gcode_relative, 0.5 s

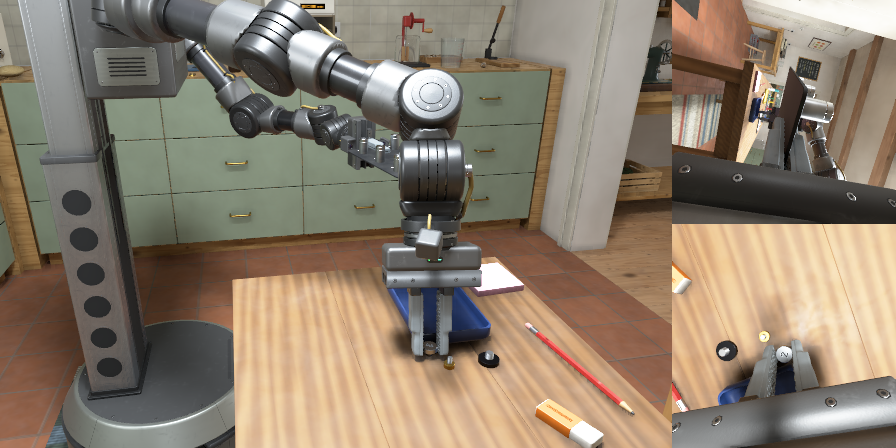R 460 -809 17, -4 -30 -95, -99 15 0, 19. L 548 -269 107, 27 -96 -1, 0 -1 100, 3. Camera 248 -1312 396, 17 91 -38, 98 -19 0

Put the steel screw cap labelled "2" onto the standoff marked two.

T1 G91 G1 X-0.2 Y0.4 Z6.6 A0.0 B0.0 C0.0 S0.0
T2 G91 G1 X0.0 Y0.0 Z0.0 A0.0 B0.0 C0.0 S0.2
